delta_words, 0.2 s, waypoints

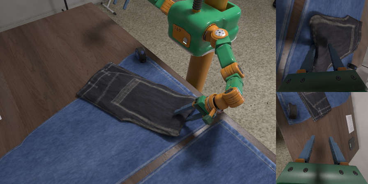R -99 534 1037, -39 70 -60, -80 -58 -15, 45. L 164 728 492, -62 76 20, -69 -64 34, 40. Camera 1520, -1 76 65, 100 2 0

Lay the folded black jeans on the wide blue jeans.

R near 1 tipaway 0 L right 9 up 13 near 4 tipaway 0 close 1
